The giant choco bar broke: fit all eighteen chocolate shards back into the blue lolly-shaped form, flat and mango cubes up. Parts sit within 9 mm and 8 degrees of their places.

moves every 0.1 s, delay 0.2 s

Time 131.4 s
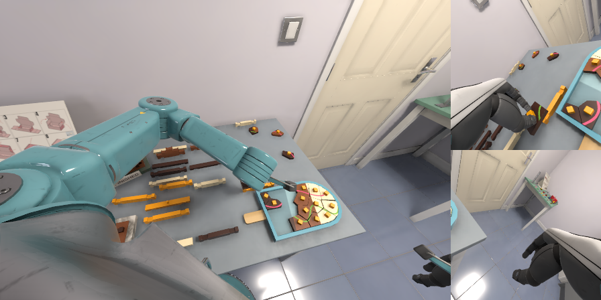C546 R618616260500600500591500542018t516524625i515570625m507544574e625540188 L525611318500600500489500401003t515467624i516441625m506456568e464556335 E532546

L540516466e552498477
L532517472499501499500e537510478
L521516482
L511513491
L504507497
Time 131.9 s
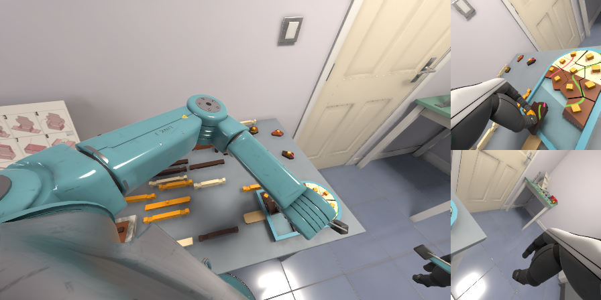C546 R618616260500600500591500542018t516524625i515570625m507544574e625540188 L544619302500600500489500401003t516467624i516441625m506456568e489554325 E532546

hold
hold
L498504500501501500500
L497508500
L498509500
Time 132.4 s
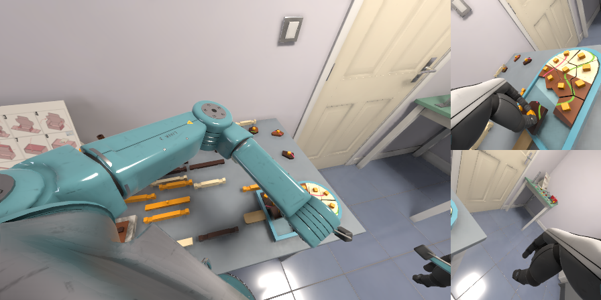C546 R618616260500600500591500542018t516524625i515570625m507544574e625540188 L545622301500600500488500401003t516467624i516441625m506456568e490556324 E532546

L499508501t499496499
L500508500
L500508500
L499507501
L497505501
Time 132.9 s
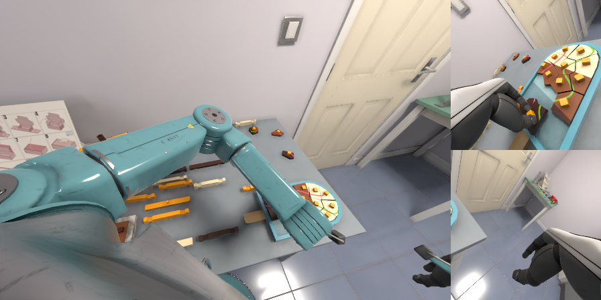C546 R618616260500600500591500542018t516524625i515570625m507544574e625540188 L544626301500600500487500401003t515466624i516441626m506456568e489559323 E532546

L496504501500500501500
L497504501
hold
hold
hold
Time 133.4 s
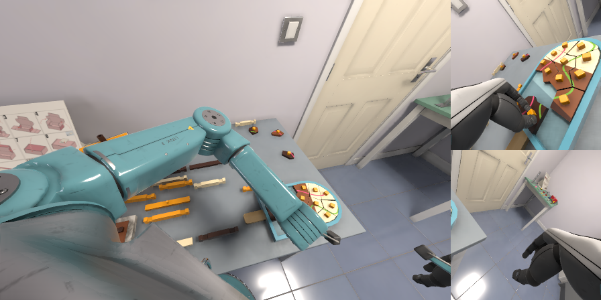C546 R618616260500600500591500542018t516524625i515570625m507544574e625540188 L543628302500600500487500401003t516466624i516441625m506456568e488560323 E532546

L499500500t500498500i500502500
L499499500t499500500i500499500
Lt500501500
L500497501t500502500i500498500
L500491501500500499500t500502500i500498500
L498486503500499499500t500503500i500497500
L492483515500495500500t499508500i499491500m500500502e490487510
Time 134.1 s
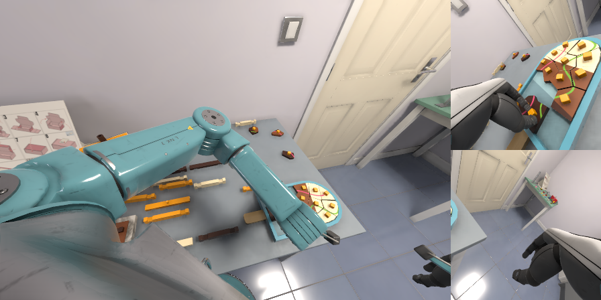C546 R618616260500600500591500542018t516524625i515570625m507544574e625540188 L543627302500600500487500401006t516468625i516439626m506456568e488559324 E532546

L484483531500490500500e480485515
L477487545500485500500m500500502e470487519
L473491552500483500500m500500502e465491518
L471494555500482501500m500500502e464493516
L472496556500482500500m500500502e465493513
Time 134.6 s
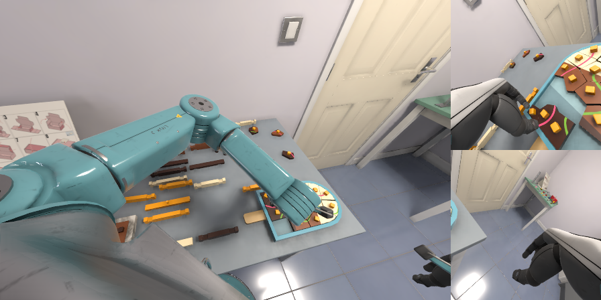C546 R618616260500600500591500542018t516524625i515570625m507544574e625540188 L535620316500600500504500400018t515476625i515430626m506456571e476553331 E532546

L471498555500482500500m500500502e467494510
L471499555500482500500e470494508
L471500556500482500500m500500502
L472501556500482500500
L472502555501482500500
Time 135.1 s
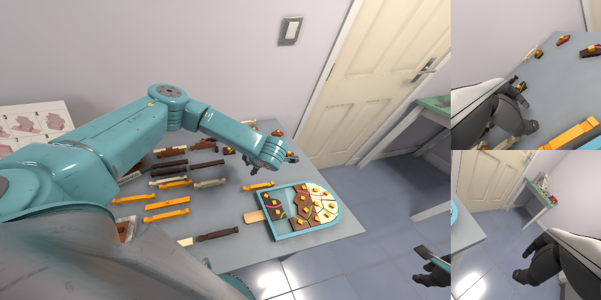C546 R618616260500600500591500542018t516524625i515570625m507544574e625540188 L520618346500600500536500407019t515477625i515430626m506456573e459550337 E532546

L472505554501482500500
L474507549500484500500e494501500
L478508542500486500500e500501500
L485508529501490500500
L491509516501495500500
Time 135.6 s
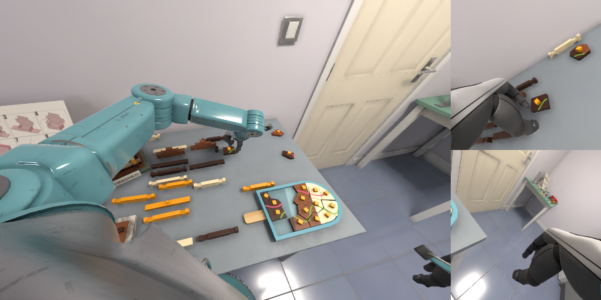C546 R618616260500600500591500542018t516524625i515570625m507544574e625540188 L506621373500600499564499423019t515477625i515430626m507456574e454551337 E532546

L497505507501498500500
L499502502
hold
hold
hold
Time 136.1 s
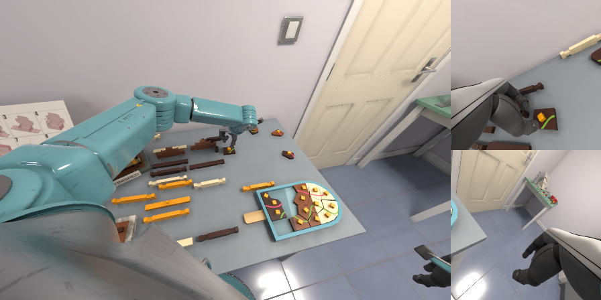C546 R618615260500600500591500542018t516524625i515570625m507544574e625540188 L502623380500600500569500428019t515477625i515430626m507456574e455552337 E532546

L502508501t500494500i500506500
L505516503
L505519502t500494500i500507500
L503516501t500495500i500507500
L501511500t500495500i500507500
L500506500t500495500i501507500
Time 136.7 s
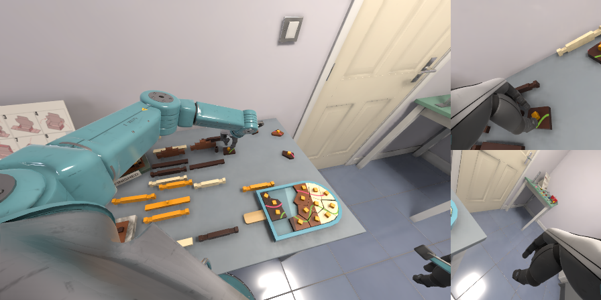C546 R618616260500600500591500542018t516524625i515570625m507544574e625540188 L504629381500600500569500428009t515471625i515437626m507456575e458556336 E532546

Lt500495500i501507500
Lt500497499i501505498m500500499
L500501500t500496498i501506497m500500497
L500501500i501505497
L500497500m500500497
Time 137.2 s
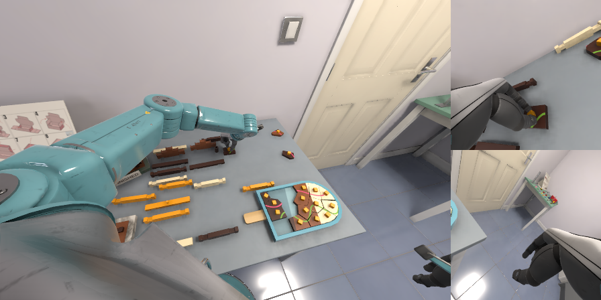C546 R618615260500600500591500542018t516524625i515570625m507544574e625540188 L504631381500600500569500428003t515468625i516442627m507456574e459557335 E532546

L500493500i500504499m500500497
L500488500
L501484500
L502480496500504500500
L504479490500509501500e489485503
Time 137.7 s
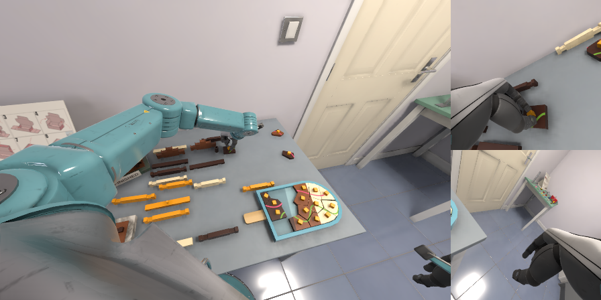C546 R618615260500600500591500542018t516524625i515570625m507544574e625540188 L504628381500600500569500428004t515467624i516442626m507456570e457555336 E532546

L509483480500519501500e484484503
L515488470499529500500e481487503
L517492464499535500500e480490502
L518493463500537500500e481492501
L518495462500538500500e484492501
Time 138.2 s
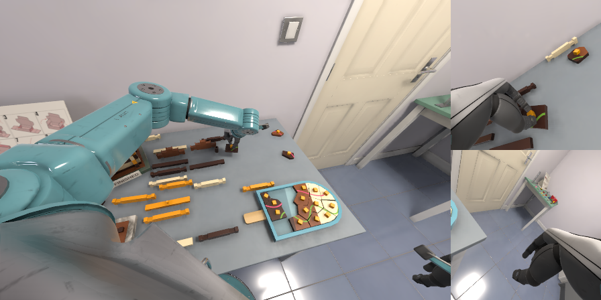C546 R618616260500600500591500542018t516524625i515570625m507544574e625540188 L509620371500600500542500409003t515467624i516442626m507456569e449549338 E532546

L518496462499538500500
L518497462499537500500
L518497462499537500500
L518498462499538500500e492493500
L518498462499538500500e495493500
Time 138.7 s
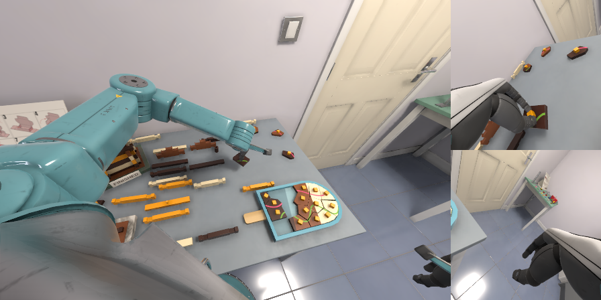C546 R618615260500600500591500542018t516524625i515570625m507544574e625540188 L518617351499600500474500403003t515467624i516442626m507456569e442546338 E532546

L518499461499537500500e498495500
L518499462500537499500e502495500
L518500462500538499500e507493500
L519500462499538500500
L519500462499537500500t502496499m500500499
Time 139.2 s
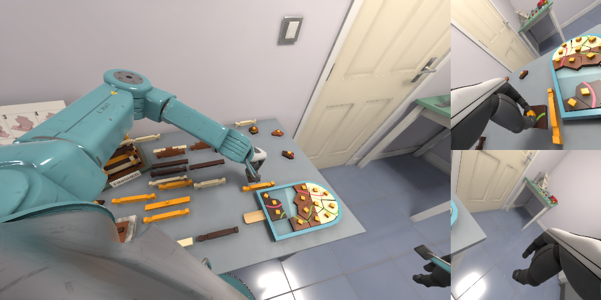C546 R618615260500600500591500542018t516524625i515570625m507544574e625540188 L528617330500600501418500442003t515467624i516442626m507456569e443542338 E532546

L518501462499537500500
L518502462499538500500e529482499
L517502462499537500500e540473495
L516503465500534500500e543473492
L515503469500532500500e541482490
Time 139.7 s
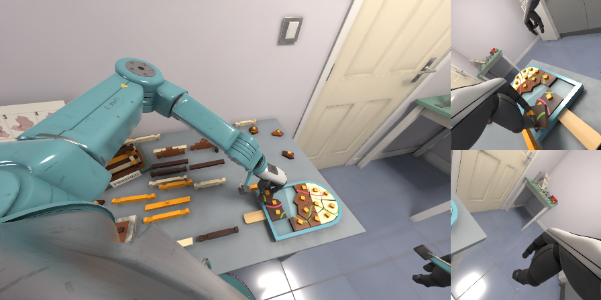C546 R618616260500600500591500542018t516524625i515570625m507544574e625540188 L538617310499600500400499508004t516468624i516442626m507456569e457534337 E532546

L515504471500530500500e532496492
L515504472500529499500e524515495
L511506475499524499500
L507507483499516500500t499496499
L503505491500509500500
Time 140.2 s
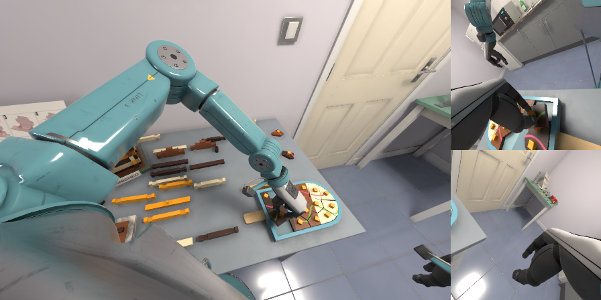C546 R618616260500600500591500542018t516524625i515570625m507544574e625540188 L545620294500600500419499559004t516468624i516442626m507456569e472535334 E532546

hold
hold
hold
L501504501500502500500
L502509502499504500500
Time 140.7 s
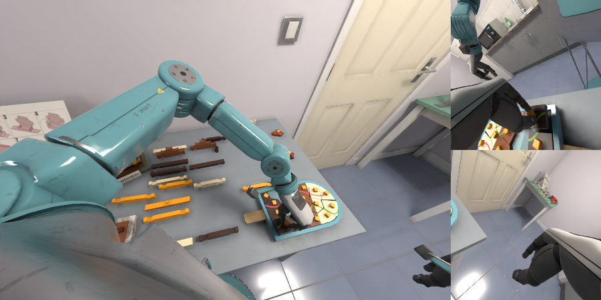C546 R618615260500600500591500542018t516524625i515570625m507544574e625540188 L547621290500600500427500568003t515467624i516442626m507456569e473539334 E532546

L501511501
L500510501500501499500
L500509500
L500509500
L500507500
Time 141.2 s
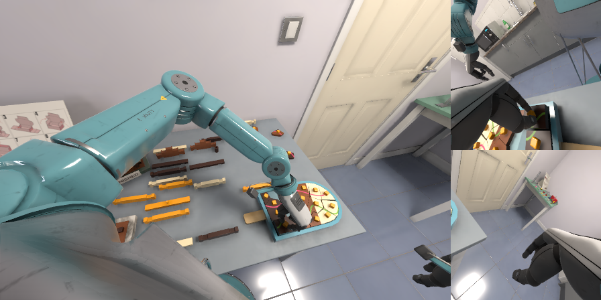C546 R618615260500600500591500542018t516524625i515570625m507544574e625540188 L547626291500600499429501571003t515467624i516442626m507456569e473545334 E532546

L500506500
hold
hold
L499503501
L499501500
L498501499
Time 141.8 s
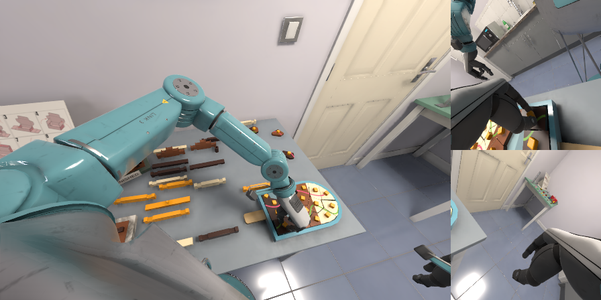C546 R618616260500600500591500542018t516524625i515570625m507544574e625540188 L548627291501600499429501571004t515469624i516444625m507456569e473546334 E532546

L497501498
L499501498
L501501498500500501500e505497498
L502501499t502494499
L503501499
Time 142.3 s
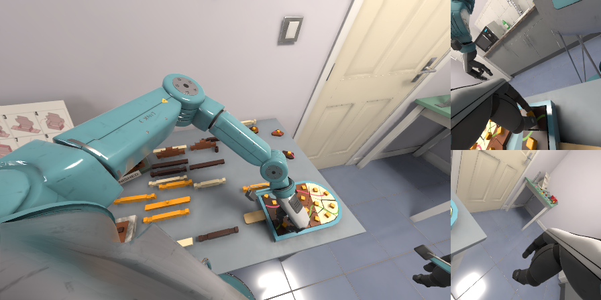C546 R618615260500600500591500542018t516524625i515570625m507544574e625540188 L547627290500600500429501571004t515469625i516444625m507456569e474545333 E532546

L503501500
L502501501
L501501502
L500501503
L499502503
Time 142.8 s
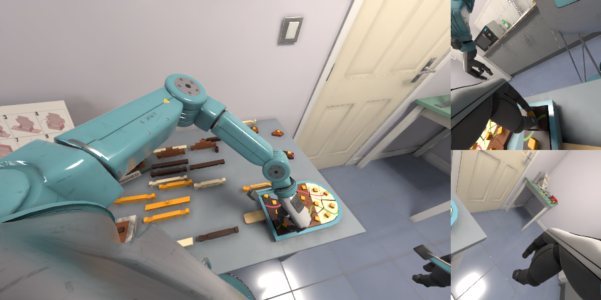C546 R618616260500600500591500542018t516524625i515570625m507544574e625540188 L548627291500600500429500571004t516469625i516444625m507456569e474545333 E532546

L498502502
L497502501
L496502500
hold
L498502498
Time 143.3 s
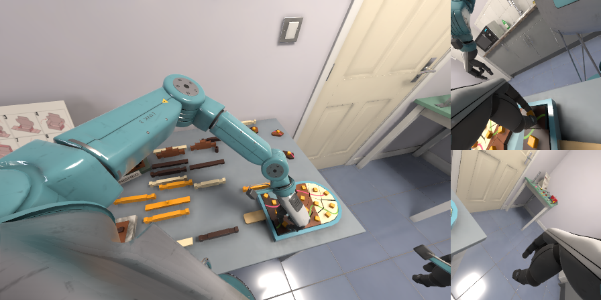C546 R618616260500600500591500542018t516524625i515570625m507544574e625540188 L547627291500600500429501571004t516468625i516443626m507456569e473545334 E532546

L501500498
L502500499
L502502500
L501503500
hold
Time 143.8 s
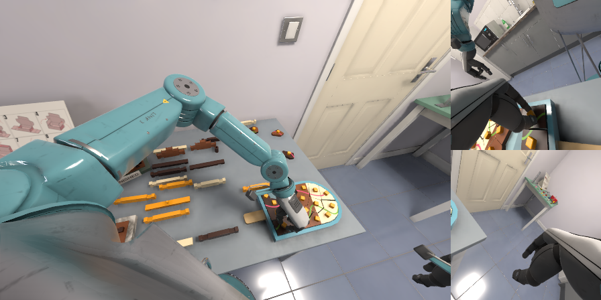C546 R618616260500600500591500542018t516524625i515570625m507544574e625540188 L547628291500600500429500571004t516468625i516442626m507456569e474546333 E532546

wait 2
Lt500498499i500502499
L500499500t501500500i500501500
L500498500t500501500i500499500
L500497500t500502500i500498500
L500492500t500502500i500498500
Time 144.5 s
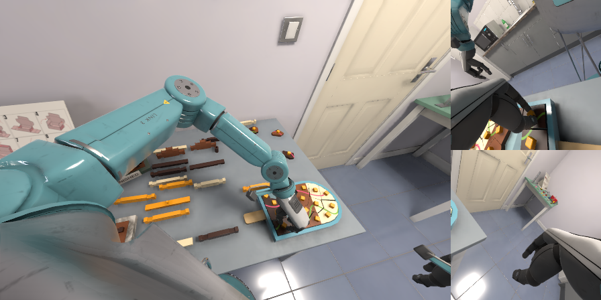C546 R618616260500600500591500542018t516524625i515570625m507544574e625540188 L547628291500600500429500571005t516469625i516442626m507456569e474546333 E532546

L499486502t500503500i499497500
L495479513500497500500t500507500i499490500m500500502
L491475527500492500500i499490500e476480508
L485478541500488500500m500500502e467481509
L481483551500485500500t499501500m500500502e461488508
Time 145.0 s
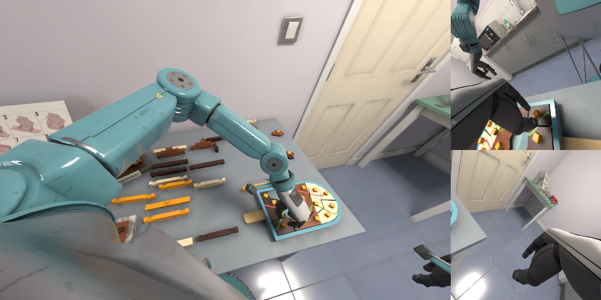C546 R618616260500600500591500542018t516524625i515570625m507544574e625540188 L545620296500600500426500567016t516475625i515433626m507456570e468540335 E532546

L479488556500484500500m500500502e460494506
L479491557500484500500m499500502e463497503
L479495557500484501500m499500502
L479497558500484501500
L479500558500484500500
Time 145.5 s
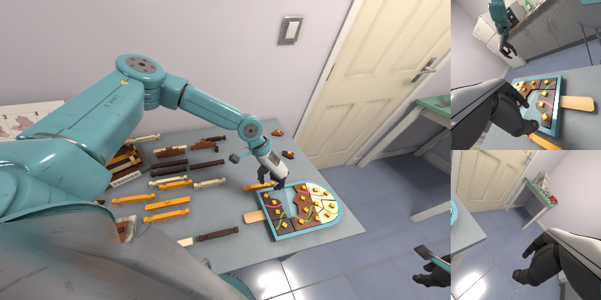C546 R618616260500600500591500542018t516524625i515570625m507544574e625540188 L535614325500600500410500543018t515476625i515430626m506456573e449537338 E532546

L479500557501484500500m500500501e479502499
L481502551501485500500e485502499
L485504543501487500500e490504499
L489506530500491501500e495505499
L493506518500495500500e499504500
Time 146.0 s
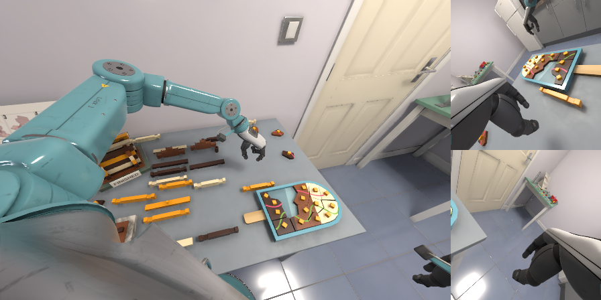C546 R618615260500600500591500542018t516524625i515570625m507544574e625540188 L524614353500600500402500517018t515476625i515430626m506456574e438540337 E532546

L497504508e500502500
hold
hold
hold
B501499500
B505495500
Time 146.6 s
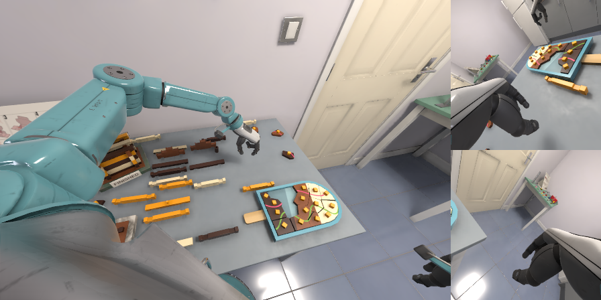C546 R618616260500600500591500542018t516524625i515570625m507544574e625540188 L522616358500600500401500513018t515476625i515430626m506456574e438541337 E532546

B513487500
L502501500 B522477501
L503501500500500501500 B531469501
B537463500
B541458500
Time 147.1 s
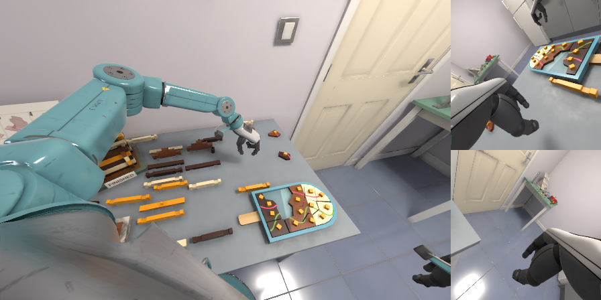C546 R618616260500600500591500542018t516524625i515570625m507544574e628540189 L523616358501600500401501513018t515476625i515430626m506456574e442541338 E532546

B543456501
B543457501
B540460501
B535465501
B529471500
